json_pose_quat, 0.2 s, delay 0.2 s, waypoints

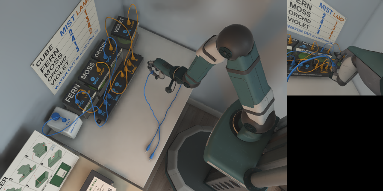R 525 -30 224, 41 16 -90, 87 -38 33, 2, tips 17 35 106, 20 57 109, 7 45 62. Base. Camera 253 470 1361, 19 -31 -93, -83 -56 2
{"arm": {"position": [0.525, -0.030, 0.224], "rotation": [0.053, 0.801, 0.555, 0.218], "gripper": 0.002, "thumb": [0.017, 0.035, 0.106], "index": [0.020, 0.057, 0.109], "middle": [0.007, 0.045, 0.062]}, "base": [0.000, 0.000, 0.000]}

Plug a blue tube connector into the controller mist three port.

{"arm": {"position": [0.582, 0.045, 0.204], "rotation": [-0.058, 0.808, 0.490, 0.323], "gripper": 0.000, "thumb": [0.019, 0.050, 0.098], "index": [0.021, 0.042, 0.099]}}
